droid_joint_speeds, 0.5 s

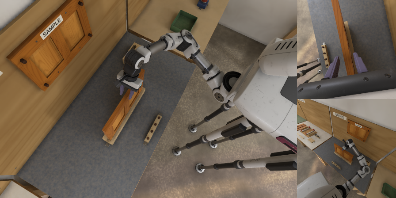R joints 11 105 -70 91 112 -90 -14, 634 373 309, -6 34 -94, 98 18 0, 40. Torso joints 653. Base. Camera 386 633 1143, 16 -35 -92, -78 -61 9

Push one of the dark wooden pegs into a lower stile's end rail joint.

[0.00, 0.02, 0.03, -0.02, 0.02, -0.04, 0.00, 0.64, 0.000, -0.001, 0.000, 0.001]
